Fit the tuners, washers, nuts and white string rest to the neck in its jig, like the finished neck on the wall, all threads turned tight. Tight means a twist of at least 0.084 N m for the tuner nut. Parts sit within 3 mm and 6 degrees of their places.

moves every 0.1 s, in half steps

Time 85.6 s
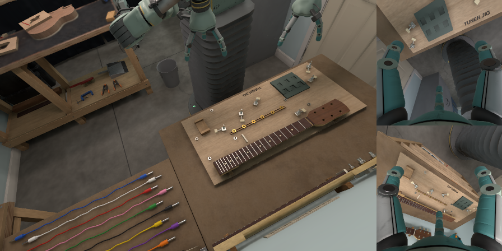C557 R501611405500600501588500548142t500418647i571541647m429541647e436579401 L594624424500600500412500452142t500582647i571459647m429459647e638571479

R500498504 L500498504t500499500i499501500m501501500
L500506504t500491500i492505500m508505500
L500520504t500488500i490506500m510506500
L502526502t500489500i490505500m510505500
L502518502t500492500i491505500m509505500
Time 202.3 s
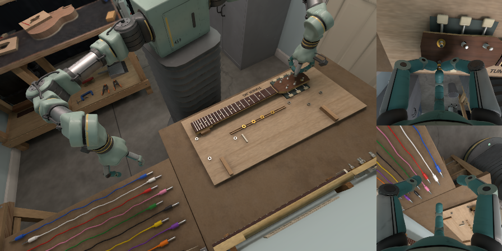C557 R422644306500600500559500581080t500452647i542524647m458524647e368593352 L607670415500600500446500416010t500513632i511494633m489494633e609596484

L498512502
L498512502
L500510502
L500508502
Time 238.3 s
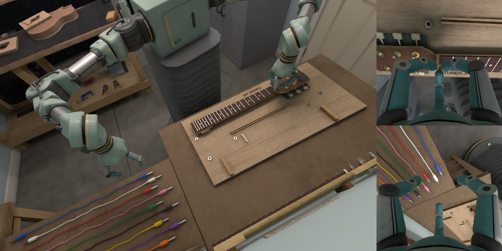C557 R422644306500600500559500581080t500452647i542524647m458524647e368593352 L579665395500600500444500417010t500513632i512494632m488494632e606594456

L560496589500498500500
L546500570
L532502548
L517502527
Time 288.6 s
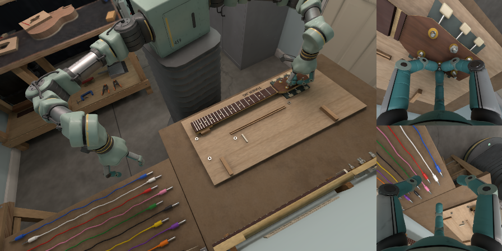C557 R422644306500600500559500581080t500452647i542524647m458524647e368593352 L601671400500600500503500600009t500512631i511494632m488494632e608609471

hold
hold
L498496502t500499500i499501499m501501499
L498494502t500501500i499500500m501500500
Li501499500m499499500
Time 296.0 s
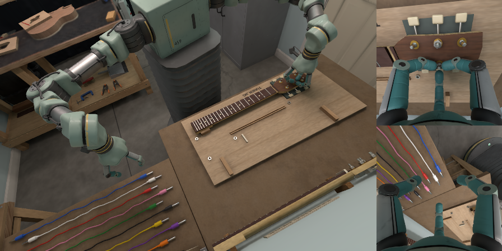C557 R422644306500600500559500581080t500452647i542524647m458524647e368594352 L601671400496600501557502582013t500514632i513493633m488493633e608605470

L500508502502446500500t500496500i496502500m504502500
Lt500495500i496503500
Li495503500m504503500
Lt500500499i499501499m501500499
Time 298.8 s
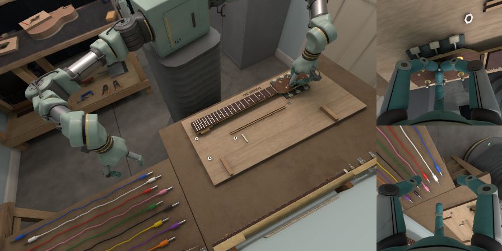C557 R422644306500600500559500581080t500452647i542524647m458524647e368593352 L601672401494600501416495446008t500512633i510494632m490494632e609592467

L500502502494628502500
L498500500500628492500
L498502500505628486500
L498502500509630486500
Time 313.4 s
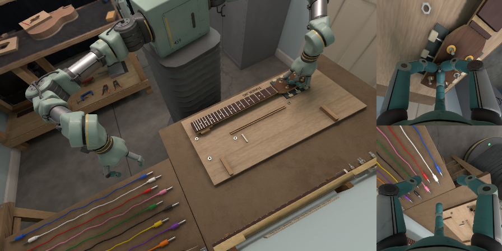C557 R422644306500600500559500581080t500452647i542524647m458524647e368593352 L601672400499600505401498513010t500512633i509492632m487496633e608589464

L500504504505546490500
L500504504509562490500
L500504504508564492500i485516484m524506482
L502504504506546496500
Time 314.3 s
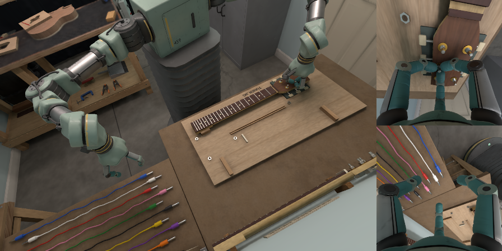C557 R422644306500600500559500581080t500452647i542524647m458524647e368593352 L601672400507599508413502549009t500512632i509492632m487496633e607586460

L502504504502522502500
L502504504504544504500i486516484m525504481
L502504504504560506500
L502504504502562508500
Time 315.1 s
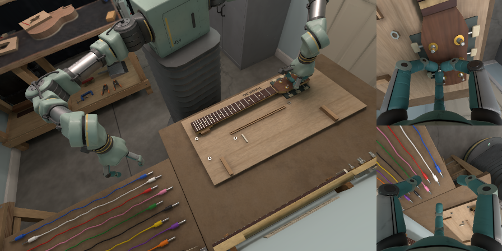C557 R422644306500600500559500581080t500452647i542524647m458524647e368593352 L601672400505600507437498578008t500511632i510494632m490494632e607585460

L502504502500504500500
Lt500490493i488510489m517505487
L502500502t500496498i496504497m506502496
L502496502t500501500i501500500m499500500
L502486502t500502500i502499500m498499500
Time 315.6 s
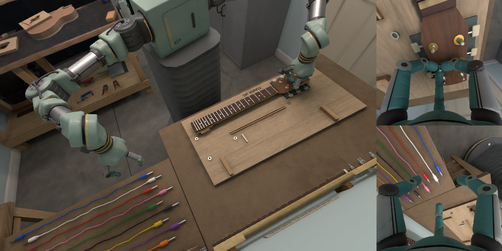C557 R422644306500600500559500581080t500452647i542524647m458524647e368593352 L601672400505600507438498578008t500512632i510494632m489494633e607585460

L500474504498502502500t500501500i501500500m500499500
L500466504492502506500t500501499i502499500m498499500
L500464506485500511500t500504500i503498500m497498500
L500462504485500511500
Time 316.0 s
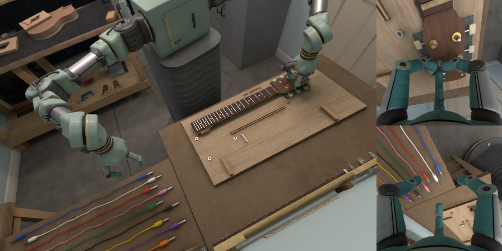C557 R422644306500600500559500581080t500452647i542524647m458524647e368593352 L601668400503600504439499579012t500514632i512493632m488493632e607583464

L502464504i503498501
L500470502
L500480502
hold
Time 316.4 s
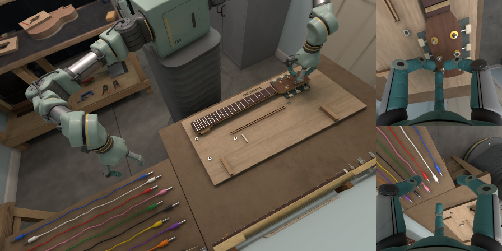C557 R422644306500600500559500581080t500452647i542524647m458524647e368593352 L601663400499600500438500579018t500517632i514492633m486492632e608582467

hold
hold
hold
B500498495
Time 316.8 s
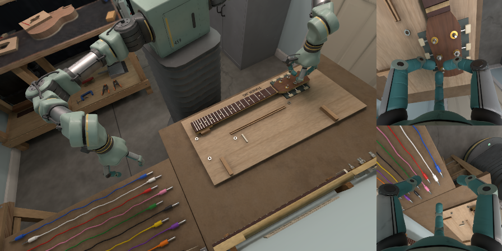C557 R422644306500600500559500581080t500452647i542524647m458524647e368593352 L601663400499600500438500579018t500517632i515491633m486492632e608581468

B499493481
B498486463
B497481450
B498480449
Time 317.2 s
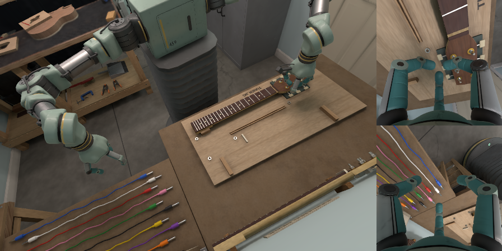C557 R401644310500600500567500574080t500452647i542524647m458524647e355593359 L589663384499600500447500585018t500517632i515491633m486491633e603581453

B498484459
B499492478
hold
hold
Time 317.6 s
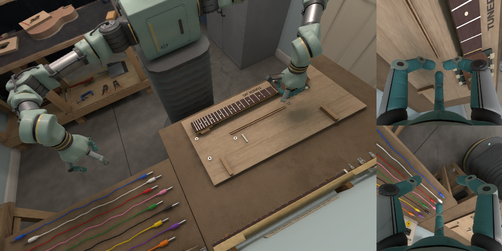C557 R388644312501600500571500570080t500452647i542524647m458524647e343593366 L581662376500600500452500588018t500517632i515491633m486491632e599581441

hold
hold
hold
hold
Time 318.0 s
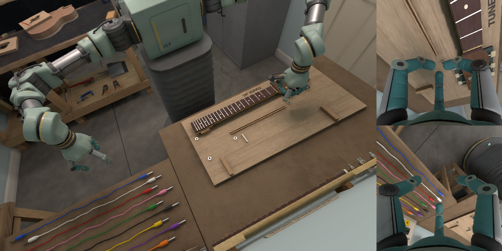C557 R389644312500600500571500570080t500452647i542524647m458524647e344593366 L582663376499600500452500588018t500517632i515491633m486491632e599581441

hold
hold
hold
hold
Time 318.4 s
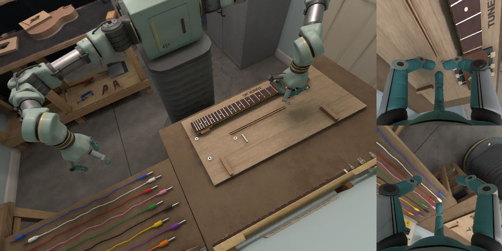C557 R389644312500600500571500570080t500452647i542524647m458524647e343593366 L582663376500600500452500588018t500517632i515491633m486491632e599581441

hold
hold
L480492497500488500500
L459490488500474500500
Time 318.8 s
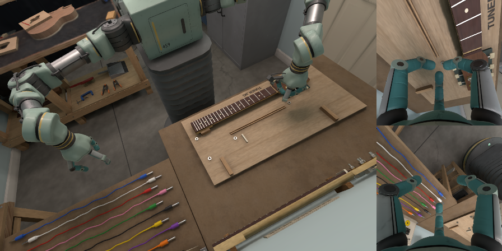C557 R389644312500600500571500570080t500452647i542524647m458524647e344593366 L580662375499600500449500586018t500517632i515491633m486491632e599581441

L425492476500452500500
L399500469500436500500
L382504464500426500500
L376508462500422500500
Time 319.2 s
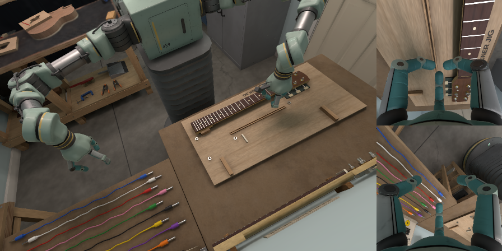C557 R389644312500600500571500570080t500452647i542524647m458524647e344593366 L564663370500600500422500562018t500517632i515491633m486491632e595582432

L376508460500420500500
L376508462500420500500
L378506462498420500500
L378508462498420500500
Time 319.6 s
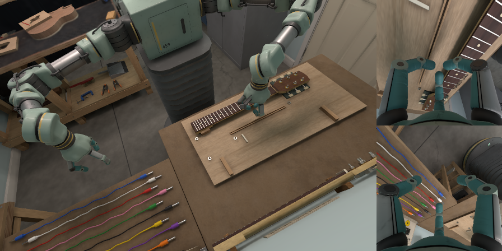C557 R389644312500600500571500570080t500452647i542524647m458524647e344593366 L542664363500600500402500520018t500517632i515491633m486491632e587585417

L378508462498420500500
L376508462500418502500
L376506462500418502500
L378506462500418502500
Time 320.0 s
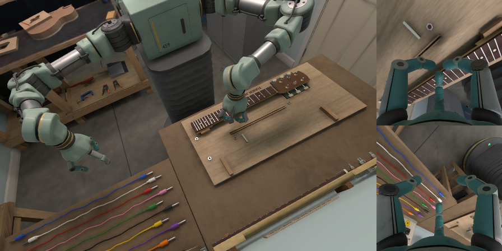C557 R389644312500600500571500570080t500452647i542524647m458524647e344593366 L521666356500600500404500473018t500517632i515491633m486491632e575590402

L378506460498420500500
L378508462498420500500
L378508462498420500500
L378508462500422500500
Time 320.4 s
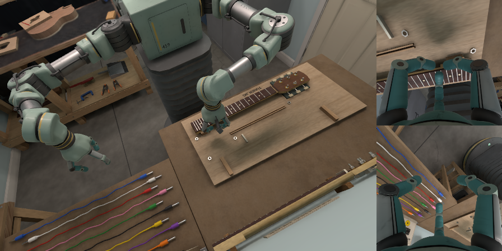C557 R389644312500600500571500570080t500452647i542524647m458524647e344593366 L500668349500600500427500432018t500517632i515491633m486491632e559595390

L384506464500426500500
L395508469500432500500
L423514478498446500500
L453520488498462502500
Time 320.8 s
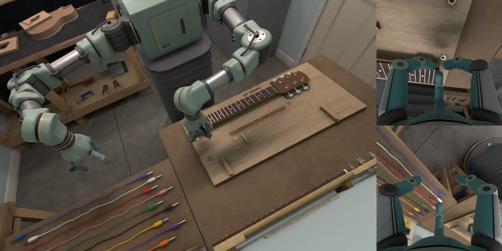C557 R389644312500600500571500570080t500452647i542524647m458524647e344593366 L483670343501600501457501410018t500517632i515491633m486491632e542600382

L478516495498480502500
hold
hold
hold
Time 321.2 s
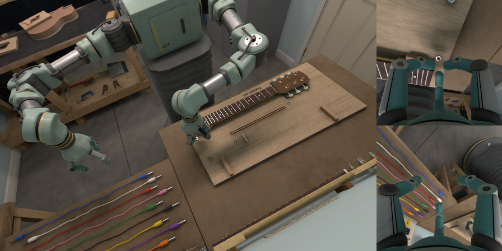C557 R389644312500600500571500570080t500452647i542524647m458524647e344593366 L481672342500600500463500407018t500517632i515491633m486491632e539602381

hold
hold
hold
hold
L504512504500498500500
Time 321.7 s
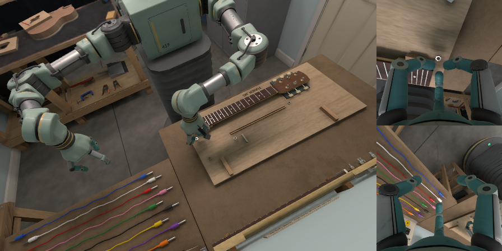C557 R389644312500600500571500570080t500452647i542524647m458524647e344593366 L481672342500600500463500407018t500517632i515491633m486491632e539602381

L504526504500496500500
L504540504
L502542502
L502536502
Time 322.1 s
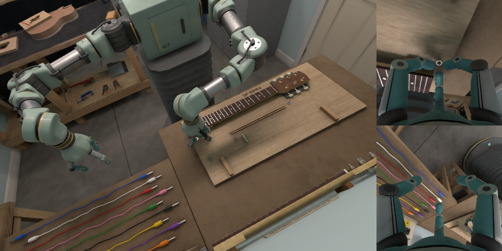C557 R389644312500600500571500570080t500452647i542524647m458524647e344593366 L481677343500600500464500407018t500517632i515491633m486491632e539606382

L502528502
L502516504
Lt500496500i496502500m503502500
L500500504t500495500m504503500
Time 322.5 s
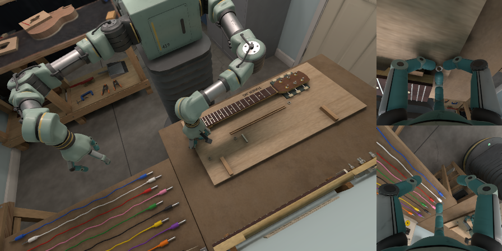C557 R389644312500600500571500570080t500452647i542524647m458524647e344593366 L481681343500600500464500407017t500516632i514492632m486492632e539609382

Li496502500
Lt500496500i496503500m504502500
Lt500500499i499501499m501501499
Lt500499499i497501498m503502498
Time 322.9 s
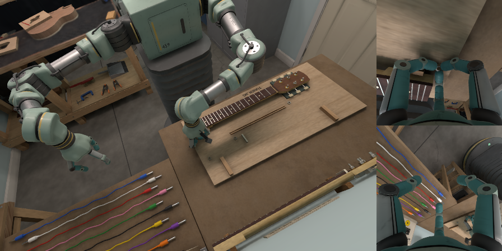C557 R389644312500600500571500570080t500452647i542524647m458524647e344593366 L481681343500600500464500407010t500512633i512493633m489493633e539609382

Li498501498m502501498
Lt500499500i499500500m501500500
Lt500500501i501500501m499499501
Lt500502501i502499501m498499501
Lt500504501i504498501m496498501
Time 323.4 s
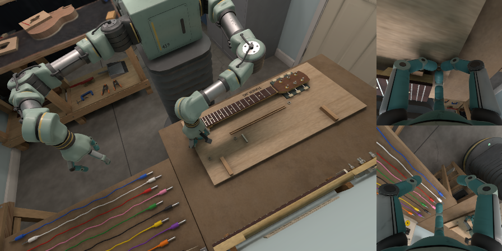C557 R389644312500600500571500570080t500452647i542524647m458524647e344593366 L481681343500600500464500407011t500513632i512493632m489493632e539609382

hold
hold
Lt500503501i503498501m497499501
Lt500496500i497502500m503502500
hold
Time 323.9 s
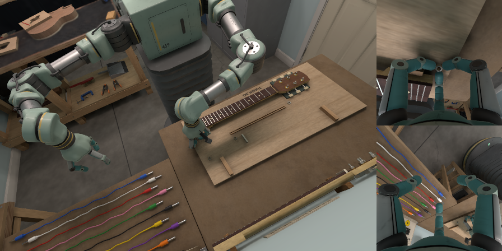C557 R389644312500600500571500570080t500452647i542524647m458524647e344593366 L481681343500600500464500407016t500515632i514492632m486492632e539609382

Lt500495500i496502500
Lt500496500i496502500m504503500
Lt500499499i498501499m502501499
Li498501498m502502498
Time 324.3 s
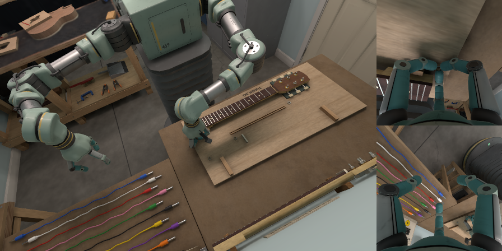C557 R389644312500600500571500570080t500452647i542524647m458524647e344593366 L481681343500600500464500407010t500512633i512493633m489493633e539609382

hold
Lm502501498
hold
hold
L502492502
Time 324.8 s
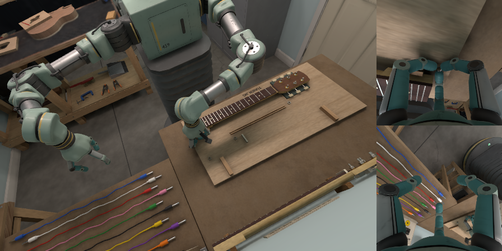C557 R389644312500600500571500570080t500452647i542524647m458524647e344593366 L481681343500600500464500407010t500512632i512493632m489493632e539609382

L502482502
L502458502
L504434506500496500500
L521418515500474500500
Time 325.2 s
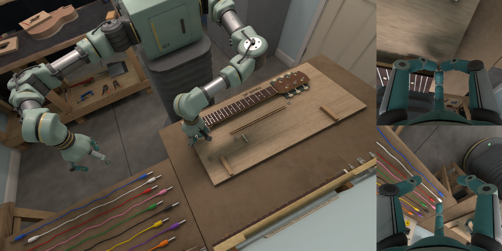C557 R389644312500600500571500570080t500452647i542524647m458524647e344593366 L481674343500600500465500406010t500512632i512493632m489493632e539605382

L545420528500446500500
L574442544500422500500e579488530
L591468557500410500500e594510543
L603488563500406500500e598524551
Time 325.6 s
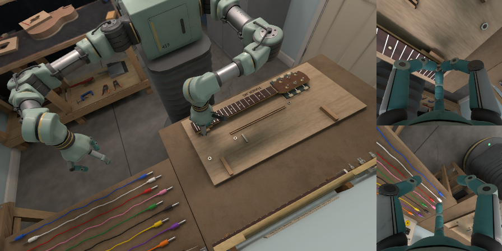C557 R389644312500600500571500570080t500452647i542524647m458524647e344593366 L494665350500600500509500400010t500512632i512493632m489493632e551601386

L607494564500404500500e597526559
L607496564500402500500
L605498565502402500500
L605498565502402500500
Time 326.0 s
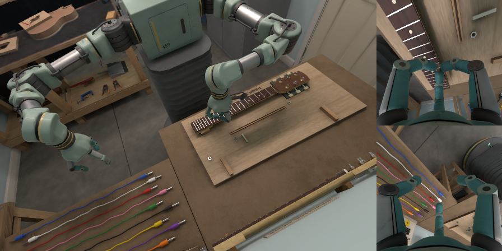C557 R389644312500600500571500570080t500452647i542524647m458524647e344593366 L512665360500600500562500421010t500512632i512493632m489493632e569606397

L605498565502404500500
L607496564500404498500
L607496564500404500500
L607496564500402500500
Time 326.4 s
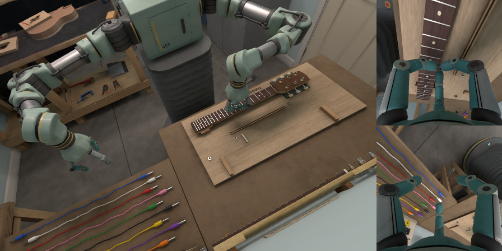C557 R389644312500600500571500570080t500452647i542524647m458524647e344593366 L530665371500600499595500467010t500512632i512493632m489493632e583609413

L607498566502402500500
L607498566502402500500
L605496563502404500500
L605496563500404500500
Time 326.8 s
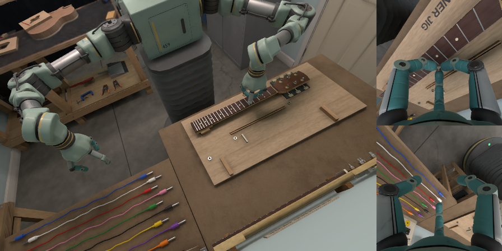C557 R389644312500600500571500570080t500452647i542524647m458524647e344593366 L548665381499600500597501525010t500512632i512493632m489493632e594612431

L605496563500404498500
L607498566500404498500
L607498566500404500500
L607498566500404500500
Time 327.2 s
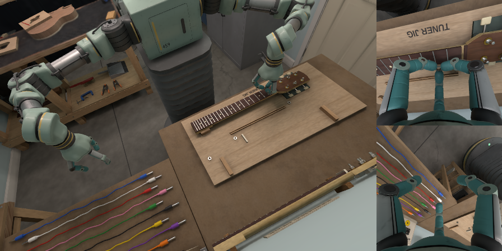C557 R389644312500600500571500570080t500452647i542524647m458524647e344593366 L566665392500600500568500573010t500512632i512493632m489493632e600613451

L607496564500402500500
L605496563500404498500
L605496563500404498500
L605498563500404498500
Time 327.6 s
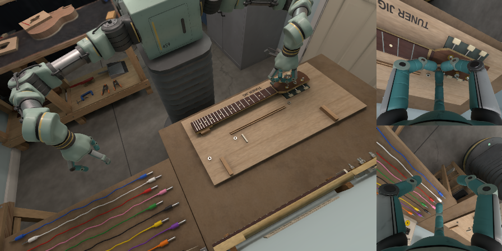C557 R389644312500600500571500570080t500452647i542524647m458524647e344593366 L585664402500600500517500599010t500512632i512493632m489493632e603611468

L605498563500404500500
L601498561500408500500
L593496557500414500500
L572498544500432500500e494506538
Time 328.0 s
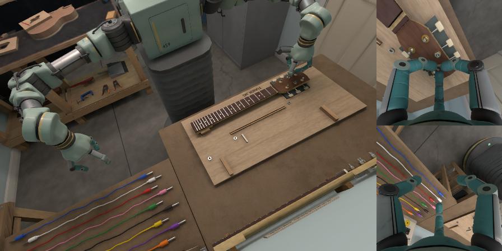C557 R389644312500600500571500570080t500452647i542524647m458524647e344593366 L602664412500600500464500593010t500512632i512493632m489493632e602607481

L548502531500452500500e491530524
L525504517e494534508
L512502509500490498500
hold
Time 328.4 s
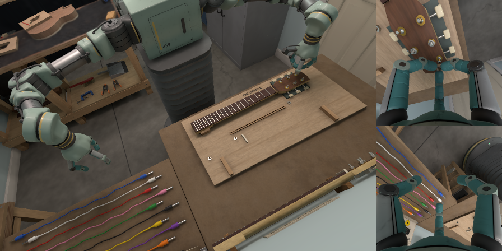C557 R389644312500600500571500570080t500452647i542524647m458524647e344593366 L607665415500600500450500586010t500512632i512493632m489493632e601611485

hold
hold
L498498504500500500500
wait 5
L498498502
hold
hold
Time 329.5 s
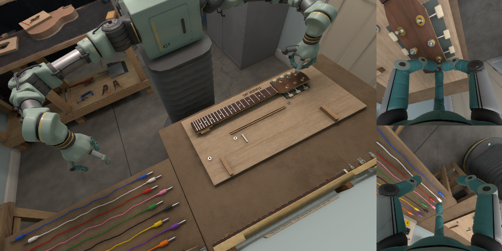C557 R389644312500600500571500570080t500452647i542524647m458524647e344593366 L607665415500600500450500586010t500512632i512493632m489493632e601611485

L498500502
L496506502
L496510502
L498512502e496520496
L500512502
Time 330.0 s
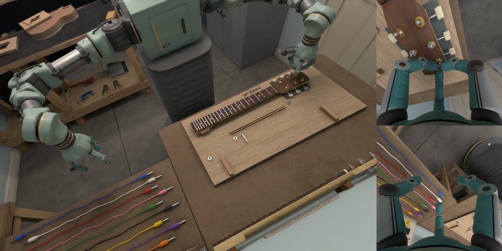C557 R389644312500600500571500570080t500452647i542524647m458524647e344593366 L606667415500600500450500586010t500512632i512493632m489493632e601612485

L500512502
L500510502t500498499i499502500m501501500
L498508502
L498506502
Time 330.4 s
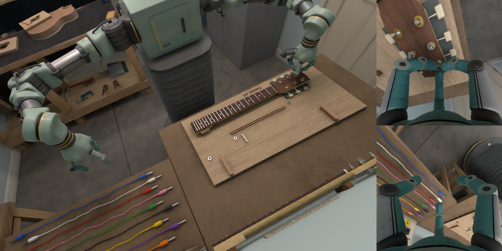C557 R389644312500600500571500570080t500452647i542524647m458524647e344593366 L606669415500600500450500586010t500512632i512494632m489493632e601614485

L498508502
L500508502
L500508504
L500506502i497500499m503502499
